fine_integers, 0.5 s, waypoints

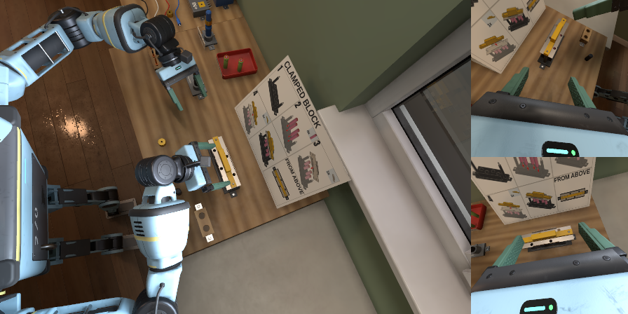R 582 25 197, 74 12 -67, 17 -99 1, 109. L 542 251 184, 29 -66 -69, -91 -41 0, 79. Base. Camera 517 -154 919, 16 26 -95, 97 -21 11
58158,2499,19695,-28074,-2464,-12549,10895,54151,25103,18374,21421,-13885,9061,7874,0,0,0

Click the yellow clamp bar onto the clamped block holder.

57157,368,24009,-28047,-2540,-12601,10895,54151,25109,18353,21431,-13887,9053,7874,-10,30,2
